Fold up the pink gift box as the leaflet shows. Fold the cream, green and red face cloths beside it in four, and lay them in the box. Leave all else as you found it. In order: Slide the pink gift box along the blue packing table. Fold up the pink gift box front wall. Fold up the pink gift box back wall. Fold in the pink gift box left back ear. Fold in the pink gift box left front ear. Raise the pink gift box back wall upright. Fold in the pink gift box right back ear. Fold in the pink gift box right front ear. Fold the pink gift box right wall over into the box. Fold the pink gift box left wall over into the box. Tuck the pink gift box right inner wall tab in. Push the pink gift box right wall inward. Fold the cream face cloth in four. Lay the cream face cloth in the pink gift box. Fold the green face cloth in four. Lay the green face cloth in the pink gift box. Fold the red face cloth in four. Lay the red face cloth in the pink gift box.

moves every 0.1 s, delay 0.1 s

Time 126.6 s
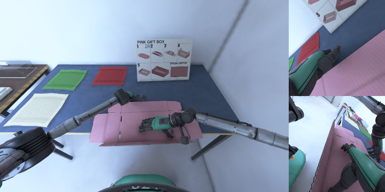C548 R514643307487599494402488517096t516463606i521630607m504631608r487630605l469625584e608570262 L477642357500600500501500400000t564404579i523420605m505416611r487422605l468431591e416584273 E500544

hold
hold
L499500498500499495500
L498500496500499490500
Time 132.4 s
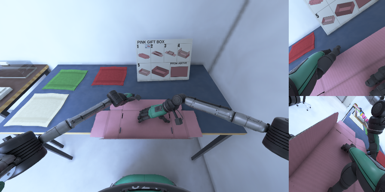C548 R513644326497600500400497501096t517463606i521630607m504632608r487630605l469625584e597572274 L480643356518598499494500400000t564404579i523420605m505416611r487422605l469431591e412584270 E500544

L500498499
Rt493504503 L501497494501502501500
Rt493504503 L501494491501504502500
L502491490500504504500
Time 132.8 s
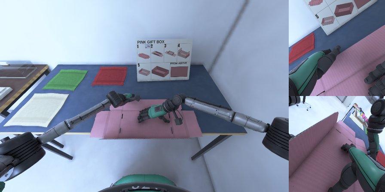C548 R513644325497600500400497500096t517463606i521630607m505632608r487630605l469625584e597572274 L480642353517599499492500400000t564404579i523420605m505416611r487422605l468430591e410584269 E500544

R502507501t492504503m498493503 L503489490500504505500
L504488489501504506500l500503498
L504489488501502505500
Rt492504503 L504491489501501503500l501504498
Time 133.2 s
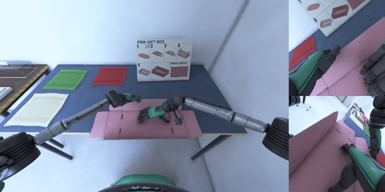C548 R513644325497600500400497501096t516463606i521630607m504631607r487630605l469625584e597572274 L480638349511599498487500401000t564404579i523420605m505416611r487422605l467430591e408583268 E500544

Rt491504503 L503494491
Rm497493504 L503494492500500502500l502504498
Rm497492504 L503495491500500503500l502504498
L503495491
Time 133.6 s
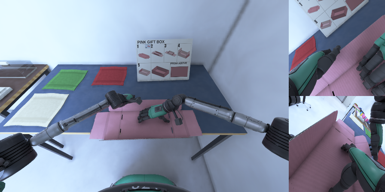C548 R513644325497600500400497500096t513464606i521630607m504630608r487630605l469625584e597572274 L480635346509600499487500401000t564404579i523420605m505416611r487422605l468431591e407583267 E500544

Rt495504503m497493504 L502496491l501504499
Rt497504503m498495503 L501496491
L501498492
Rt498504503m498496503 L502499495
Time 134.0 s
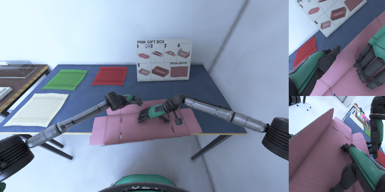C548 R513645325497600500400497500096t512464606i521630607m504629609r487630605l469625584e597572274 L480634343509600499487500401000t564404579i523420605m505416611r487422605l469432591e405582266 E500544

Rt498504503 Ll500502499
Rt499504503
Rm498497503
Rt500504503 L502501500l500501499
Rm498497502 L502502503500500500500
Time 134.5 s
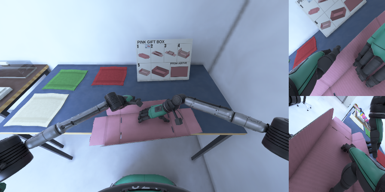C548 R513644326497600500400497500096t513464606i521630607m504629609r487630605l469625584e597572274 L480634343508600499487500401000t564404579i523420605m505416611r487422605l468432591e405582266 E500544

Rm498498502 L503502505
Rt501504504 L503502507
R502506501499501499500m498498501 L503503507
R501506501499503499500m498498501 L502503507
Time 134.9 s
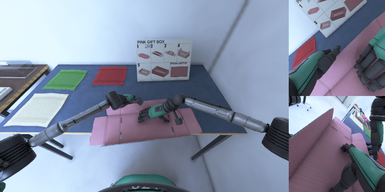C548 R513644326497600500400497500096t514464606i521630607m504629609r487630605l469625584e597572274 L481635345509600499487500401000t564404579i523420605m505416611r487422605l468432591e407583267 E500544

R501506502499504500500m498498501 L503503507500499501500l501501500
R502506503499505500500t501504503 L504502508500498503500
R502506504499506500500t502504503m498498501 L505503509500497503500
R502506504500506500500 L506503510501496503500i500500499
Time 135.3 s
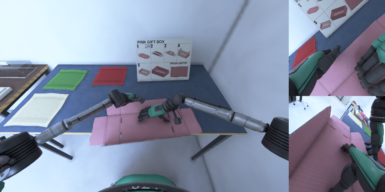C548 R513645327498600500400498506096t514464606i521630607m504630608r487630605l469625584e597572274 L482636349506600499489500401000t564404579i523420605m505416611r487422605l469433591e411583270 E500544

R502505503500505500500e501498500 L505503510501496503500l500499500
R502505502499504500500 L505503510500496503500
R502505502499504500500 L505502510500497504500
L505503510500497504500
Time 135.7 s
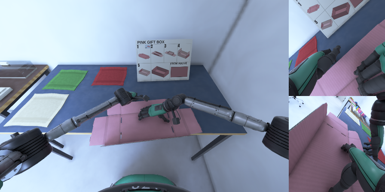C548 R513645329498600500401498512096t515464606i521630607m504631608r487630605l469625584e597571275 L484637353502600499495499400000t564404579i523420604m505416611r487422605l469432591e416584273 E500544

L504502508501497502500
Rt502503503 L502501504
hold
hold
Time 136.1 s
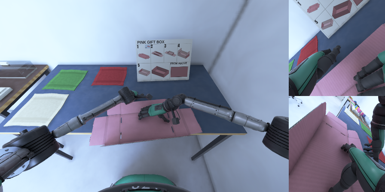C548 R513645329498600500401498512096t515463606i521630607m504631608r487630605l469625584e597571275 L485637355500600500497500400000t564404579i523420604m505416611r487422605l469432591e419584274 E500544

R502500499
R502495499
R501490500m499498502
R500487499500500501500m501501500
R499490493500496500500t499498499m502502499
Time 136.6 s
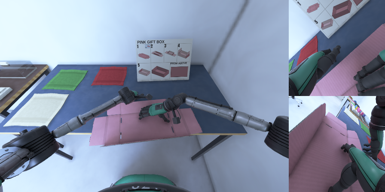C548 R514642328498600500401498513096t516466609i521630607m502628610r487630605l469625584e598570274 L485638355500600500497500400000t564404579i523420604m505416611r487422605l469432591e419584274 E500544

R498494487500493499500t499497498
R499496485500491498500m501501499
R499497486500492498500t500499498
R499498491500495499500
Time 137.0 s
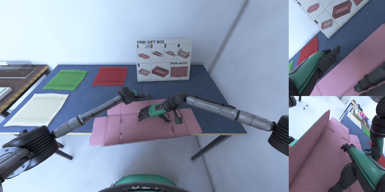C548 R513639323500600500400500502096t515464607i521630607m504630609r487630605l469625584e600569274 L485637355500600500497500400000t564404579i523420604m505416611r487422605l469432591e419584274 E500544

hold
hold
R500500500
Ri503498503m500498503r497498503
Ri504501500
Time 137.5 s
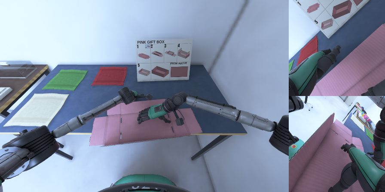C548 R513639322500600500400500499096t515464606i522629608m504630609r487630605l469625584e600569274 L485638355500600500497500400000t564404579i523420604m505416611r487422605l469432591e419584274 E500544

Rm500498503
Ri502503498m500498503r499498502
Rm500498503r500499502
Ri500502499m500498503r500500501
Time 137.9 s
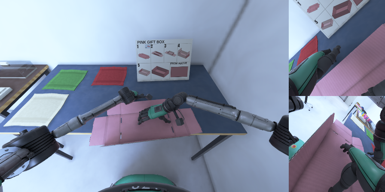C548 R513639322500600500400500500096t515464606i525632607m504627613r484628609l469625584e600569274 L485638355500600500497500400000t564404579i523420604m505416611r487422605l469432591e419584274 E500544

Ri500502499m500498503r500501500
Rm500499502r500502499
Ri500502499m500501501
Ri500502499m500502500r500502499
Ri500502498m500502499
Ri500503498m500503499r500502499
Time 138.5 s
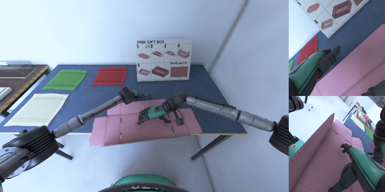C548 R513639322500600500400500500096t515464606i526637604m504628615r484631608l469625584e600569274 L485638355500600500497500400000t564404579i523420604m505416611r487422605l469432591e419584274 E500544

hold
Ri500502499m500498503r500500501
Ri500501499m500502500r500501500
Ri500501498r500502499
Ri500502498m500505498r499503498
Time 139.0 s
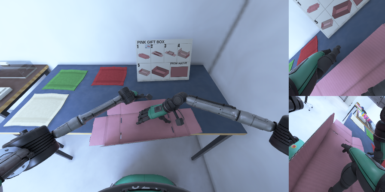C548 R513639322500600500400500500096t515464606i526639602m504630616r484633607l469625584e600569274 L485638355500600500497500400000t564404579i523420604m505416611r487422605l469432591e419584274 E500544

Ri500501499
Rm500503499r500502499
Rm500503499r500502499
Rr500502499
Rm500503499r500502498
Rr500502498
Rm500503499
Rm500503499r500501500
Rm500503498
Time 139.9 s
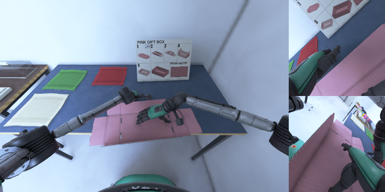C548 R513639322500600500400500500096t515464606i526640601m504640613r483639603l469625584e600569274 L485638355500600500497500400000t564404579i523420604m505416611r487422605l469432591e419584274 E500544

R500500500499499500500m500503498r500501500
R500503499498497500500r500502498
R499505497497494499500
R499507497497493499500m501502499r500501499
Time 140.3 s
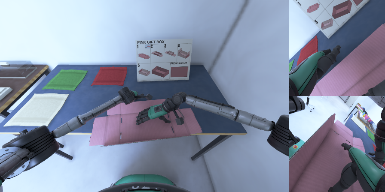C548 R513640321500600498400500496096t515464606i526640601m504642611r483640602l469625584e599569274 L485638355500600500497500400000t564404579i523420604m505416611r487422605l469432591e419584274 E500544

R499506497497493499500
R499506498m500502499
R499506499m500502499
R500506499
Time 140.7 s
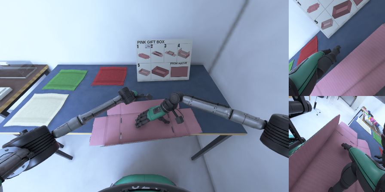C548 R513643320502600495401501489096t515464606i526640601m504645609r483641602l469625584e596571276 L485638355500600500497500400000t564404579i523420604m505416611r487422605l469432591e419584274 E500544

R500506500m500502498
R500506500m500503498
R500507500
Rm499500501
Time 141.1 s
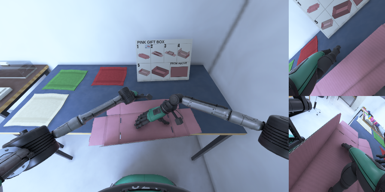C548 R512645320501600495401501489096t516464606i526640601m505651605r483641602l469625584e595572276 L485637355500600500497500400000t564404579i523420604m505416611r487422605l469432591e419584274 E500544

Rm499496503
R501503499m498497503
Rm497496503
Rm498494506
R501503501499501499500
R501503503499502499500
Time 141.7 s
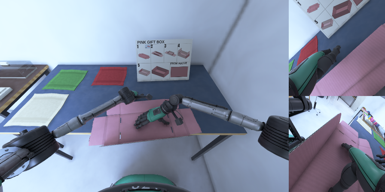C548 R512645320501600495401500489096t515463605i526640601m504650605r483641602l469625584e595572276 L485638355500600500497500400000t564404579i523420604m505416611r487422605l469432591e419585274 E500544

R500503504500503499500
R500503504500504499500
R501504504500505499500
R501504505500506498500
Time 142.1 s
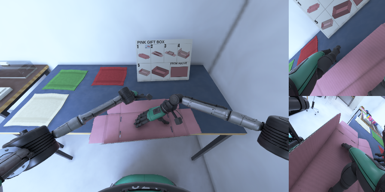C548 R512645321500600494400500493096t515463605i526640601m505650606r483641602l469625584e595572276 L485637355500600500497500400000t564404579i523420604m505416611r487422605l469432591e419585274 E500544

R501503505500505498500
R501503504500504499500
Re500497502
hold
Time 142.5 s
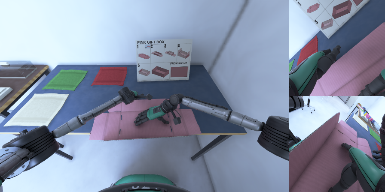C548 R512645323500600495400500498096t516463605i526640601m506650606r483641602l469625584e595572276 L485637355500600500497500400000t564404579i523420604m505416611r487422605l469432591e419584274 E500544

R501503501499502498500
hold
hold
R501504501500501499500m496498502 L498503503500501497500
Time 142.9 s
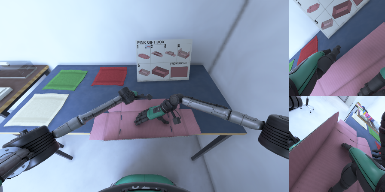C548 R512645323500600494400500499096t515463605i526640601m506650606r483641602l469625584e595572276 L485638355500600500497500400000t564404579i523420604m505416611r487422605l469432591e419585274 E500544

Rm494498502 L496505505499502493500i500500501
R501505501m494497502 L495505506499503490500e489498497
Rm494497503 L495505506500503490500e489497497
Rm494495504 L496506503499503491500
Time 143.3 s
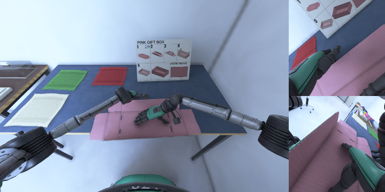C548 R512646323500600495400500499096t515463605i526640601m505651605r483641602l469625584e595572276 L484639357508600499494500400000t564404579i523419605m505416611r487422605l469432591e416584273 E500544

R502505501m494494506 L496506500499503491500
L497506498499504491500
R501506500 L496505498499503492500
hold
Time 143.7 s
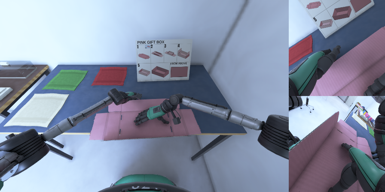C548 R512646324500600495400500499096t516463605i526640601m504651605r483641602l469625584e595572277 L483642357523597497489500401000t564404579i523419605m505416611r487422605l469432591e412584270 E500544

hold
Rm501496503
Rm501496504 L500501501
Rm501494506 L500501500
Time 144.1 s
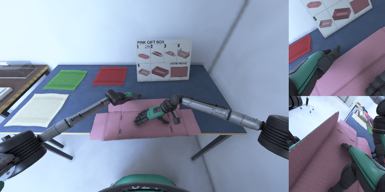C548 R512646324500600495400500499096t516463605i526640601m505651604r483641602l469625584e595572276 L482642357525597497488500401000t564404579i523419605m505416611r487422605l469432591e411584270 E500544

Rm499494505 L499500497
Rm497494506 L499499494
Rm495494506 L499499493
L499499493500501499500
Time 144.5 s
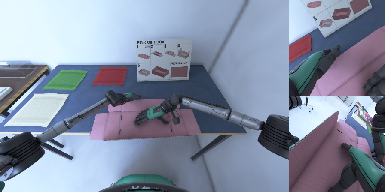C548 R512646324500600495400500499096t516463605i526640601m506651604r483641602l469625584e595572276 L482642354525597497488500401000t564404579i523419605m505416611r487422605l469432591e410584269 E500544

R502506500 L500497494
L500495495500502500500
L500494496500503500500l499500500
L500494496i500500499
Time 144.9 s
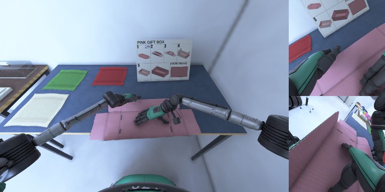C548 R512646324500600495400500499096t516463605i526640601m505651605r483641602l469625584e595572276 L482640352525597496485500401000t564404579i523419606m505416611r487422605l469432591e408583267 E500544

L501494495500502500500
L501493494i500501499l500500501
L501493494
L501493494500501500500
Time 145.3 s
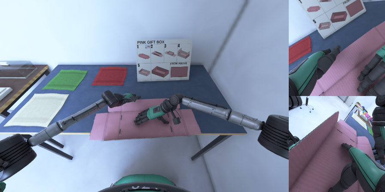C548 R512646324500600495400500499096t516463605i526640601m505651605r483641602l469625584e595572276 L482637350525597496484500401000t564404579i523418605m505416611r487422605l468431591e406583267 E500544

L501494494500502500500i500502499
L501494493i500503499
L501495493500501500500l500500499
L501495493500501500500
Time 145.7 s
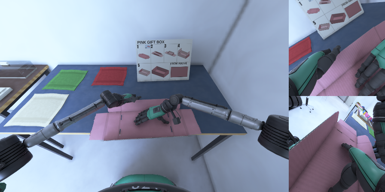C548 R512646324500600495400500499096t516463605i526640601m505651605r483641602l469625584e595572276 L482635347525597495482500402000t564404579i523418605m505416611r487422605l468431592e405582266 E500544

L501495492
L501495491i501504499l501500500
L501496491i501505499
L502496491
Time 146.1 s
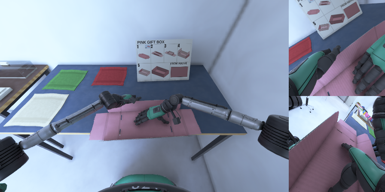C548 R512646324500600495400500499096t516463605i526640601m505651605r483641602l469625584e595572276 L482633343525597495482500402000t564404579i523418605m505416611r487422605l469431591e402582264 E500544

L502497491501501501500
L502498491501501503500i500505499
L502498491501501504500i500505499
L502498491501500503500i500506499l499500500
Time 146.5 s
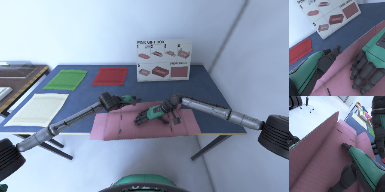C548 R512646324500600495400500499096t516463605i526640601m505651605r483641602l469625584e595572276 L482632340522597496481500402000t564404579i523419605m505416611r487422605l469431591e402582263 E500544

L502499494501500502500
hold
hold
R502506500504501499500 L502500493500501503500i500505498
